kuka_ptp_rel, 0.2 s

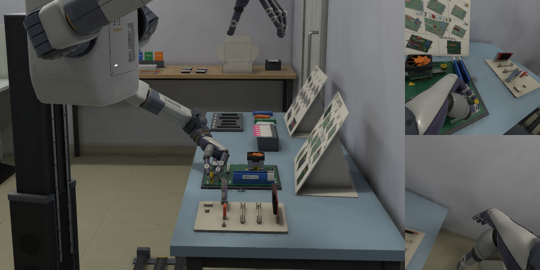R joints 112 18 -78 112 -100 102 -89, 451 17 1336, 0 0 -100, 100 0 0, 96, tips 15 -12 123, 21 106 124, 4 106 125, -13 107 122, -28 104 102. L joints -41 40 30 70 121 -68 -46, 214 500 845, 2 -75 -66, -99 -10 9, 2, tips 14 -33 125, 16 -56 126, 7 -44 67, -10 -42 60, -21 -41 54. Torso joints 844. Base. Camera 749 -1410 1431, -28 93 -23, 96 29 0

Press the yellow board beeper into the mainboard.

R: PTP_REL {A1 -0.04, A2 -0.14, A3 -0.08, A4 -0.20, A5 -0.07, A6 -0.04, A7 -0.08}
L: PTP_REL {A1 -0.11, A2 -0.64, A3 0.29, A4 0.11, A5 -0.03, A6 0.87, A7 0.39}
L: GRIP(0.0)
L: SET_thumb({thumb_x 0.0, thumb_y 1.5, thumb_z 0.0})
L: SET_index({index_x 0.0, index_y -1.3, index_z 0.7})
